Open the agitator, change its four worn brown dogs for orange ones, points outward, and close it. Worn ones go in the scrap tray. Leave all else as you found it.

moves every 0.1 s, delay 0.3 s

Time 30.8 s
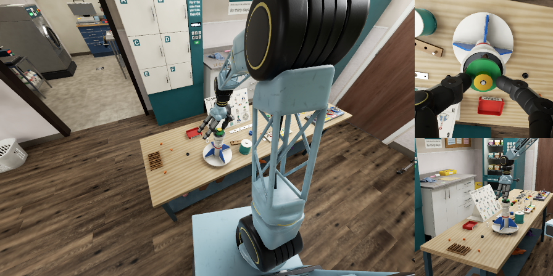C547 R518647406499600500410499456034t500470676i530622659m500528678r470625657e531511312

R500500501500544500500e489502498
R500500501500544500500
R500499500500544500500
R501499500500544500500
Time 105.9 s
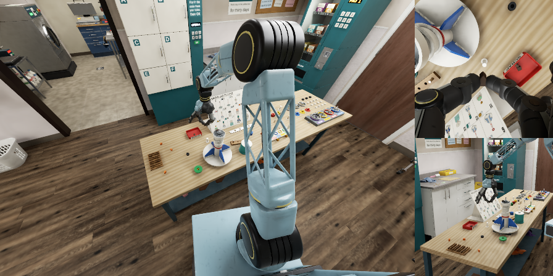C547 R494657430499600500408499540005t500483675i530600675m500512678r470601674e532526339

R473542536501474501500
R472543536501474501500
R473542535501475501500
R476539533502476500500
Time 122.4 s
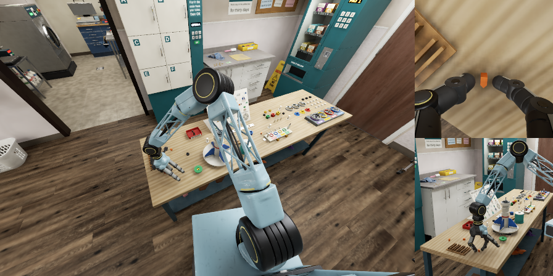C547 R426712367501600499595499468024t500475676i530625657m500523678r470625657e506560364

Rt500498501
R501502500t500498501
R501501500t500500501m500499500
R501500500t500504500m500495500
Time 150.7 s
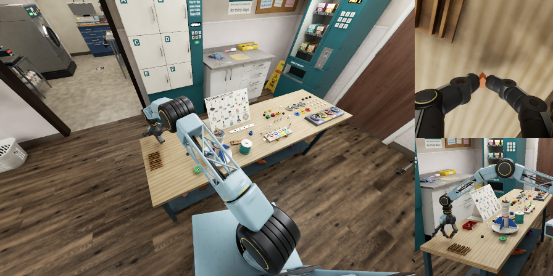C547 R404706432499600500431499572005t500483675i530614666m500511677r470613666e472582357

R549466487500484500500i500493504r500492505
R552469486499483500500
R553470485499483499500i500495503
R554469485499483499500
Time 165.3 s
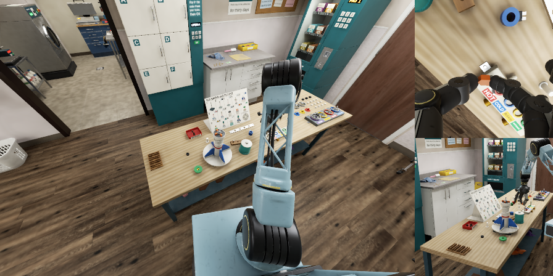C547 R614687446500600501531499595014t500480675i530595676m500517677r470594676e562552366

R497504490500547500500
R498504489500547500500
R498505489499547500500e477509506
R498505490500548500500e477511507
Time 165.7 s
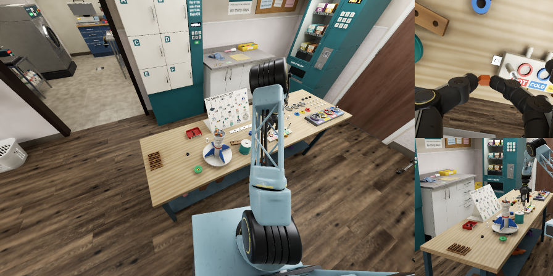C547 R613689442501600501585499553014t500480675i530595676m500517677r470594676e553553367

R497506491500548500500e478511507
R498506490500547500500e479510506
R498506490500547500500e480511506
R498507490500547500500e481513507
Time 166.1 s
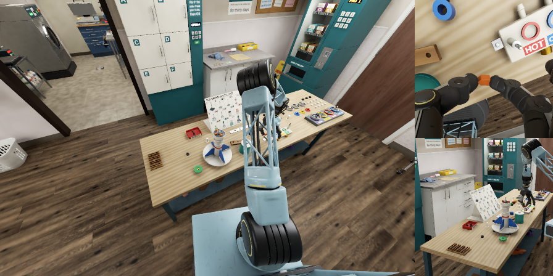C547 R613690438501600500600499494014t500480675i530595676m500517677r470594676e544556370

R498508491500547500500
R498509491499547500500
R498509493499547500500
R498509494500544500500
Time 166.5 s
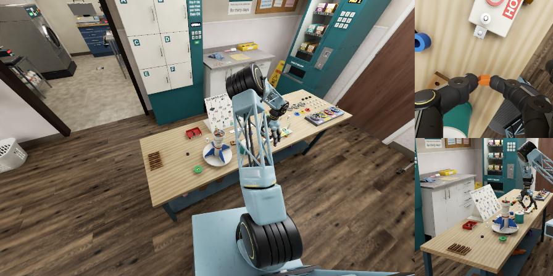C547 R612693433500600500572499431014t500480675i530595676m500517677r470594676e536561372

R499514493500533500500e488516507
R499519492500520500500
R499524495500510500500
R500525497
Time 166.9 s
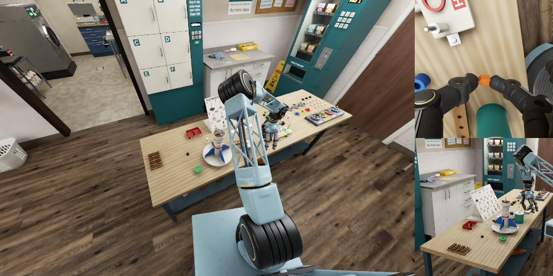C547 R611697430500600499505499400014t500480675i530595676m500517677r470594676e529567375

R500522498
R500517499
R500514500
R500512500
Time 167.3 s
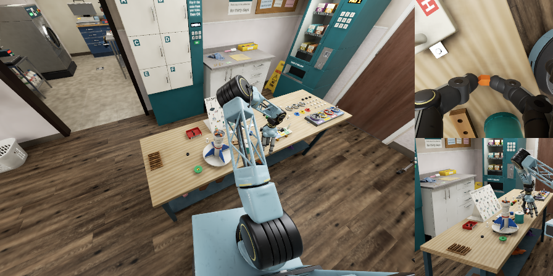C547 R611708428500600499492499400014t500480675i530595676m500517677r470594676e528573378

R500507500
R500502500
R500500500
hold
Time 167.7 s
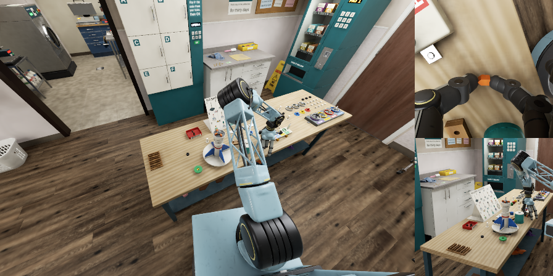C547 R610714427500600499492499400014t500480675i530595676m500517677r470594676e529577380

hold
R500501500
R500502500
hold
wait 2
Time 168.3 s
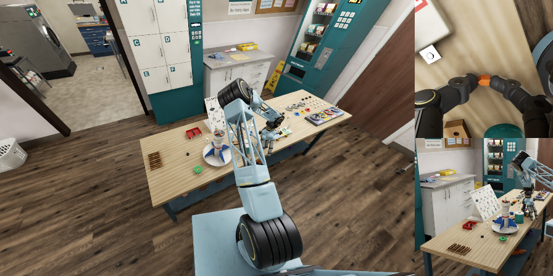C547 R610714428500600499492499400014t500480675i530595676m500517677r470594676e530577380

R500500500t500505498m500492497
Rt500502499m500497499
Rt500499500m500501500
hold
Rt500499500
Rt500499500m500501500
Rt500496500m500503500
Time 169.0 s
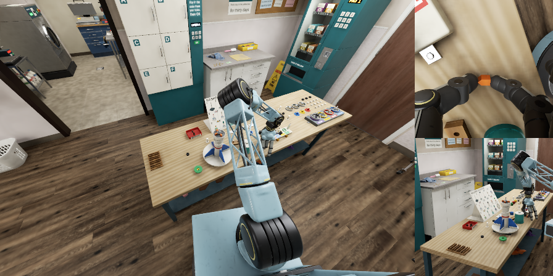C547 R610714428500600499492499400015t500480675i530595676m500519678r470594676e530577380

Rt500495500m500504500
Rt500495500m500502500
hold
R500498500t500499500m500499500
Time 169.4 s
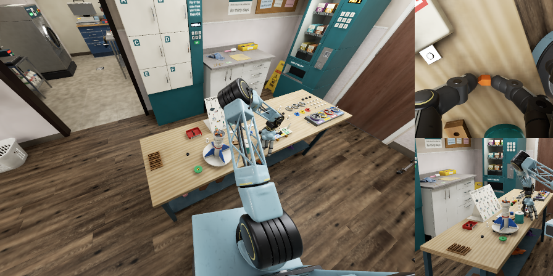C547 R610714428500600499492499400020t500478675i530595676m500521678r470594676e530577380

R500489499
R500480499500497500500i500529481m500497499r500530481e495490494
R500482500500484500500t500504499i500525485m500493498r500526485
R500491500500470500500t500501501i500522486m500501501r500521487
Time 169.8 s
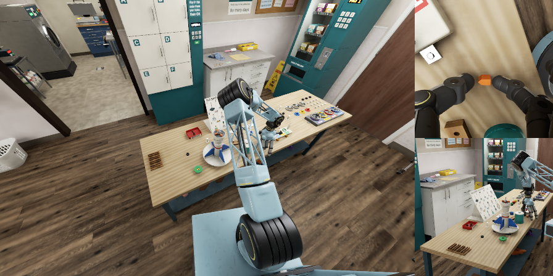C547 R610713428500600499492499400024t500474675i530595676m500522678r470594676e530577380

R500496500500462500500t500500501i500509493m500503501r500509492
R500496499500458500500i500505496
R499497500500457500500i500502498r500505496e513485494
R500497500500457500500i500504496m500501500
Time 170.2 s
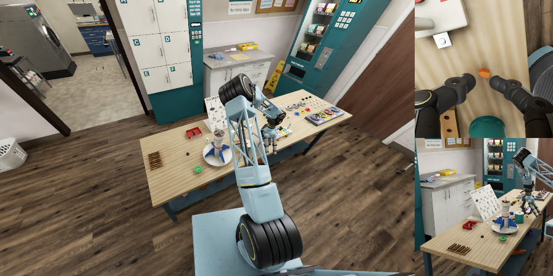C547 R610707427500600499522499402020t500476675i530621660m500519677r470621661e530571378

R500498500500457500500i500502498
R500498500500457500500i500503497
R500499500500459500500
R500499500500464500500
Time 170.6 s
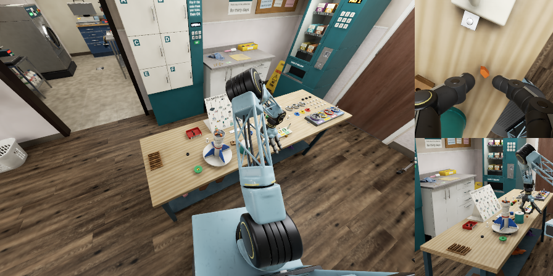C547 R610706427500600499570499429024t500475676i530623659m500523678r470622660e536565375

R500502499500474500500
R500505499500485500500e505500500
R500505500500493500500
hold
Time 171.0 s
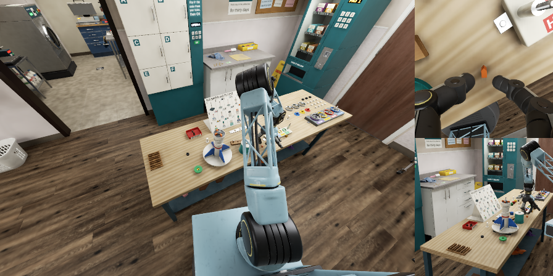C547 R610706428501600500599499486024t500475676i530622659m500523678r470623658e544559372

R500500500
hold
hold
R500507500500501500500
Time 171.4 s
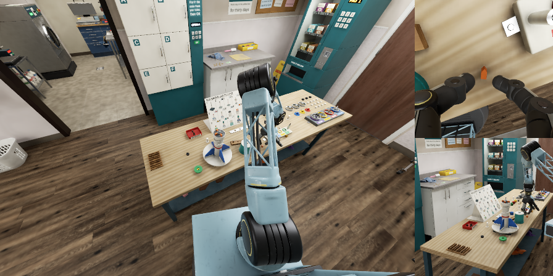C547 R610707428501600500600499496024t500475676i530622659m500523678r470623658e545559372

R500514500500502500500
R500517500500502500500
R501514500
R501509499501501500500
hold
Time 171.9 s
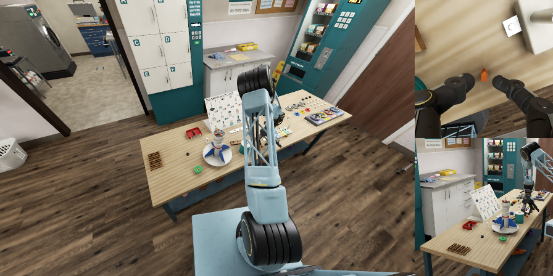C547 R610710428501600500600499494024t500475676i530622659m500523678r470623658e546561373

hold
hold
R500501500
Rt500501500i500503498m500498500
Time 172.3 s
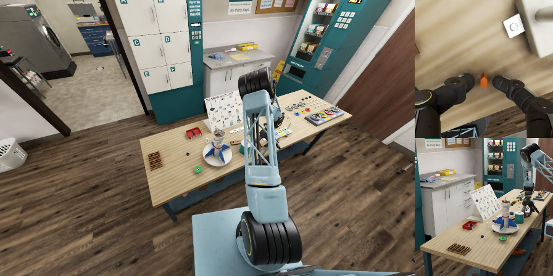C547 R610714428500600500600500493024t500475676i530622659m500523678r470623658e547563375

Rt500505500m500495500r500502498
hold
Rm500495500
R500501500t500505500m500495500r500502498
Rt500505500m500495500
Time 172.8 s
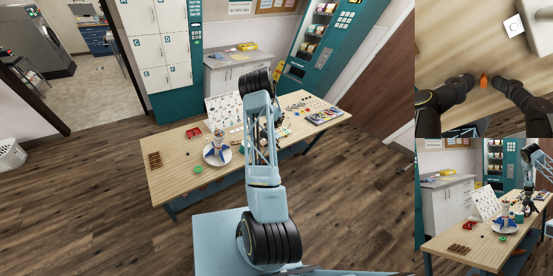C547 R610713428500600500600500493020t500476676i530624658m500520678r470623659e547563374

Rt500505500m500495500
Rt500505500m500495500
R500501500t500505500m500495500
Rt500502499m500497498
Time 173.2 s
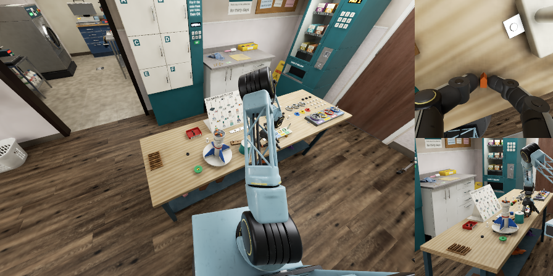C547 R610713428500600500600500493010t500481676i530625657m500514678r470622659e547563374

Rt500504498i500496503m500493496r500501499
Rt500507497i500493506m500489495r500496503
R500499500i500492506m500489495r500492506
R500488500i500492506r500492506
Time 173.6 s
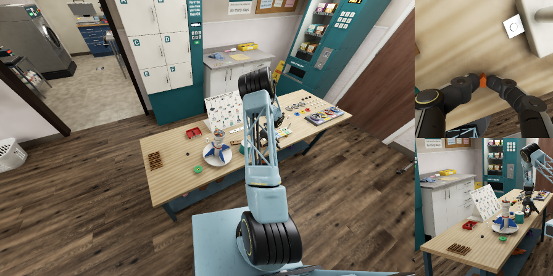C547 R610713428500600500600500493007t500482676i530624657m500513678r470622660e547563374

R499475500t500507497i500492506r500495504
R497464499i500492505m500489496r500499501
R493459498499501500500i500492505
R479459495499507500500i500492505r500499500
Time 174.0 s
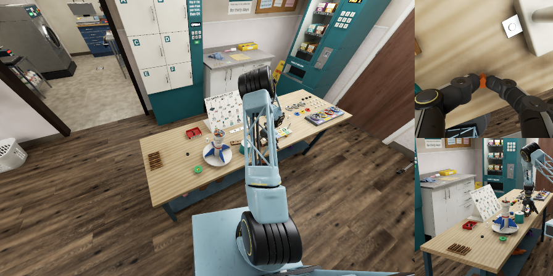C547 R610710427501600500600499493005t500483676i530615664m500512678r470609669e546562373

R465462492499513500500i500492505e463476479
R455464491500515500500i500492504e457477476
R450465490500516500500i500492504
R449466489499517500500i500493504r500505497
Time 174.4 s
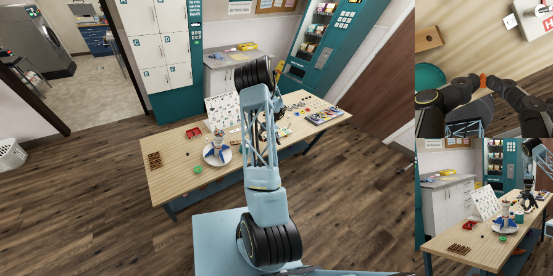C547 R604694426501600500599499486005t500483675i530606670m500512678r470607671e540552367

R448466489499517501500
R448467489499517501500
R449466489499517500500
R449466489499517500500e463485465
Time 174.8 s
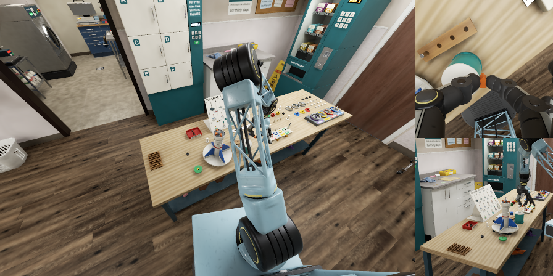C547 R587680422501600501594499466005t500484675i530598675m500512678r470603674e523541355

R450467490499516501500e466487465
R451468489499516501500
R451468489499516500500e485481461
R451468489499516500500e502474459
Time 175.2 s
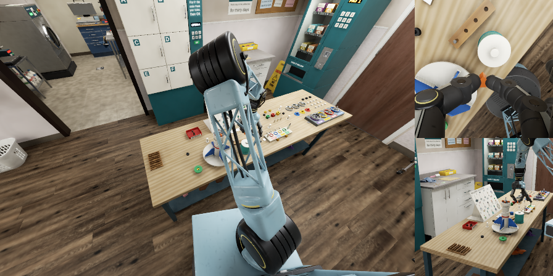C547 R565666418501600500582499443005t500484675i530595676m500512678r470608670e508533340

R452468490499516501500e502478461
R452468490499516501500e492486465
R450470490499516500500
R462482492500512500500
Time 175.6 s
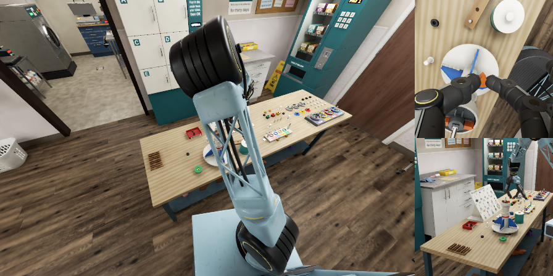C547 R542650412501600500564499424005t500484675i530595676m500512678r470608670e501525323

R480501496500507501500
R492509499
R497507500
R499502499
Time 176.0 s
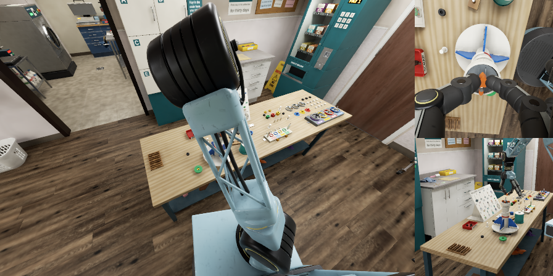C547 R525641409501600500548500412005t500484675i530595676m500512678r470608670e497520309

R500501500
hold
hold
R502507498503500502500
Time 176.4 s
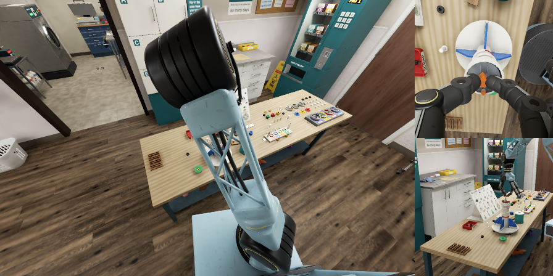C547 R524643408500600500547500412005t500484675i530595676m500512678r470608670e495521310

R503515497507499503500
R503517496509499505500
R502515497510500505500
R502511499507500504500
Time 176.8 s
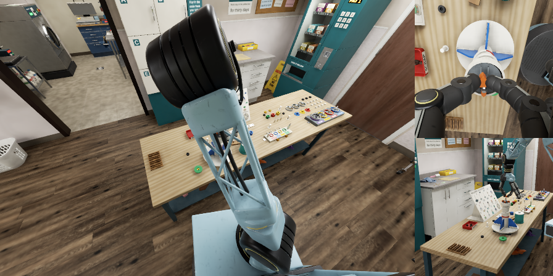C547 R524646408498600502547503412005t500484675i530595676m500512678r470608670e496521309

R501507499504500502500
R500504499
R499502499501501500500
R500500499500502500500
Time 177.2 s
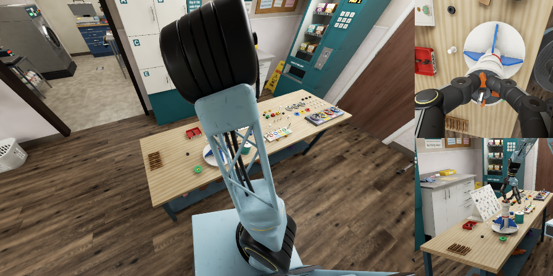C547 R524651407492599514547516413005t500484675i530595676m500512678r470608670e502517307

R501500498500503500500
R501501498500505500500
R500501497500506500500
R500501499499505500500
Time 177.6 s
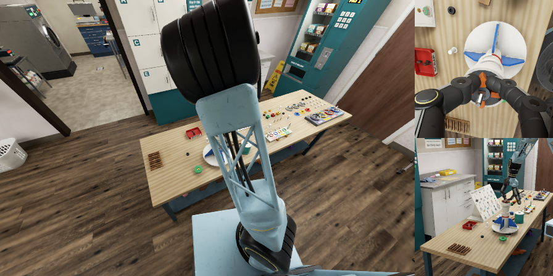C547 R524652407492599515545517412005t500484675i530595676m500512678r470608670e503517306

R500501500498502499500
R500502502495499497500
R498502503492496496500
R497502505490494495500
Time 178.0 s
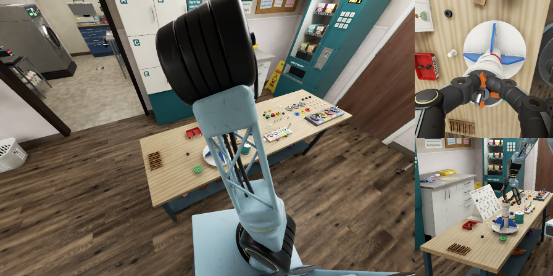C547 R524652406493599515539516409005t500484675i530595676m500512678r470608670e501517306

R498502504490493495500
R500502502493496497500
R500501501
R500501500
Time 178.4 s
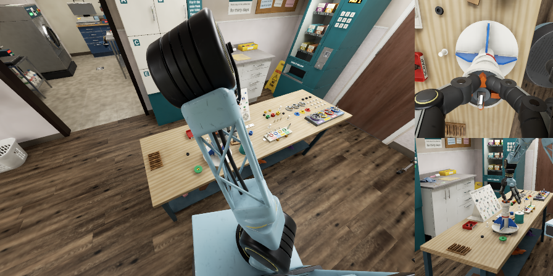C547 R524653407499600503545503411005t500484675i530595676m500512678r470608670e495522311

hold
hold
R500500500500499500500t500504498m500491496
Rt500501500m500497499
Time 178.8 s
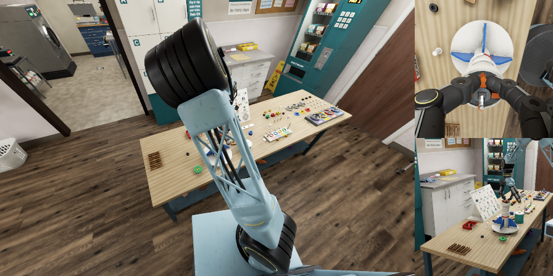C547 R524653408501600498547498412005t500484675i530595676m500512678r470608670e493525315

Rt500499500m500501500
R500500500
Rt500499500m500501500
Rm500501500
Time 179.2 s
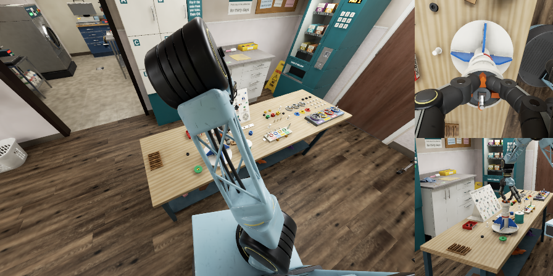C547 R524653408501600498548498412006t500483675i530595676m500512678r470608670e493525314

Rt500497500m500503500
R500498500t500498500m500501500
R498487498t500494500i500504498m500505500r500502499
R493478494500499500500t500490500i500516491m500509500r500508494
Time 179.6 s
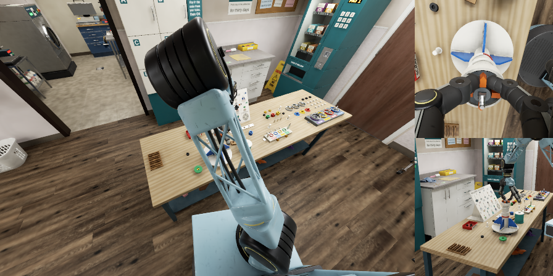C547 R524653408501600498548498412009t500482676i530595676m500514678r470608670e493524314

R479482481501498500500t500489500i500517491m500512500r500511492
R465496469501497501500t500488500i500516490m500512500r500508494
R458514462500497500500t500488500i500514490m500512500r500506496
R459528464500497500500t500488500i500510492m500512500r500505496
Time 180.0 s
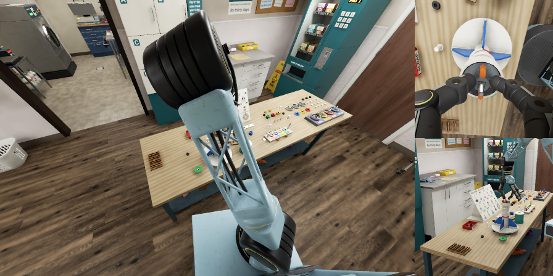C547 R521647406501600499549498413022t500475676i530604672m500520678r470610669e494522311

R463541469500497500500t500488500i500509493m500512500r500505496e481507490
R468548472499497500500t500488500i500504496m500512500r500507493
R471552474499497500500t500490500m500510500r500506495
R472553475500497501500t500494500i500502498
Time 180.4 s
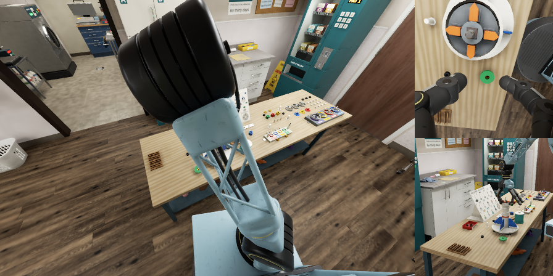C547 R505655391501600500553500415050t500461676i530621660m500535678r470618663e492518298

R473553476t500498500r500505496
R475554478500498501500
R480552483
R485548488500499500500
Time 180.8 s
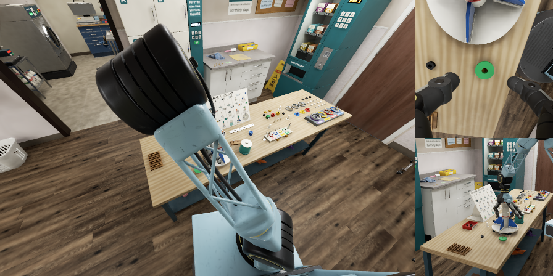C547 R492677380501600499556499417071t500452676i530624657m500546678r470622659e482524299

R492538493
R496528497
R500516499
R500507500
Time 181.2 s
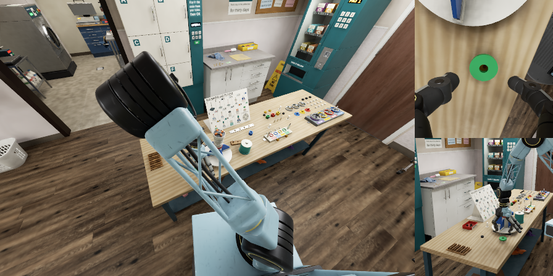C547 R484699373501600499558498418071t500452676i530625657m500546678r470625657e473534306

R500502500
hold
hold
hold
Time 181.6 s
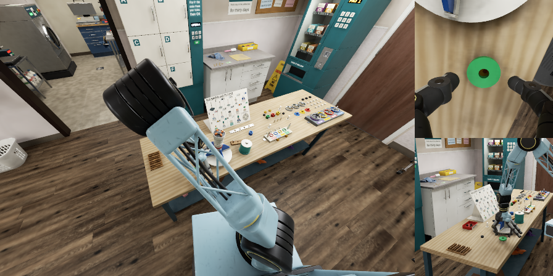C547 R484705372501600499558499418071t500452676i530625657m500546678r470625657e471538312

R501507500t500501500m500498500
R502515499499500499500t500504500i500498502m500494499r500497502
R501519500t500501500i500501500m500499500r500499500
R500516500t500504500m500497500
R501510500t500505500m500495500r500502499e496507506
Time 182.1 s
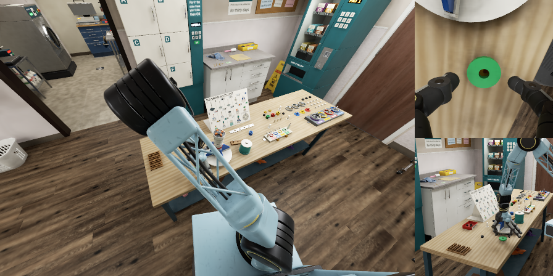C547 R484706372501600499558499418071t500452676i530625657m500546678r470625657e470539313

R501503500m500495500
Rt500505500m500495500
Rt500505500m500495500
Rt500505500m500495500
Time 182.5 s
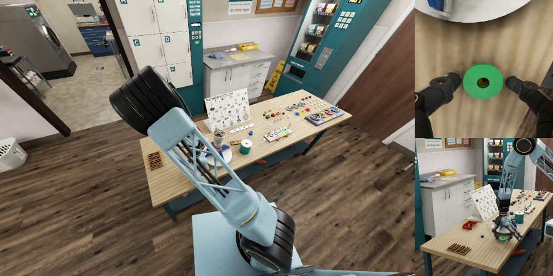C547 R484712372502600498558497418064t500455676i530625657m500542678r470624657e468543317

Rt500501500m500499500
Rt500504499i500499501m500493498r500499501
Rt500508498i500495504m500486497r500496504
Rt500512497i500491507m500481495r500491507
Ri500492507m500483496r500491507
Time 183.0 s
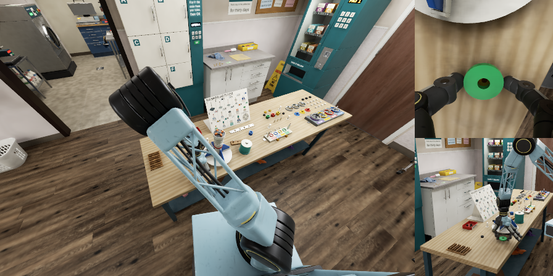C547 R484712372502600498558498418054t500460676i530624657m500537678r470624658e468543317

R500498500t500512498i500492506m500482496r500492506
R500488500i500492506r500492506
R500476500i500492505r500492505
R501465500i500492505r500492505
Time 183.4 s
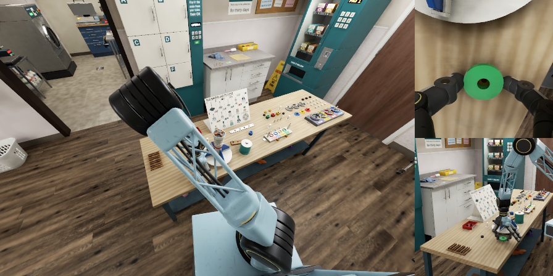C547 R484712372502600498558498418052t500461675i530617664m500536678r470616664e468543317

R503460502499499500500i500493504r500493504
R508455507499496500500i500493504r500492504
R513451513500492500500
R518449517500490500500i500495503r500494503
